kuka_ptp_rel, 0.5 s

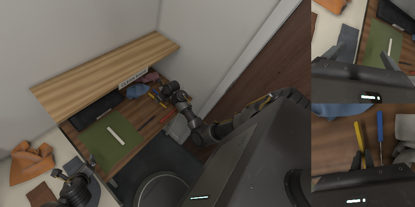R joints 11 -2 20 92 -8 -82 -12, 540 -352 42, 35 0 -94, -1 -100 0, 13. L joints 23 46 -49 116 -40 -53 107, 493 232 119, 58 -21 -79, 0 -97 26, 110. Torso joints 865. Camera 224 172 868, 30 -49 -82, -73 -67 13

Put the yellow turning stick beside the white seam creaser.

R: PTP_REL {A1 -1.50, A2 2.14, A3 -18.57, A4 4.03, A5 6.73, A6 -2.83, A7 11.99}
R: GRIP(0.0)
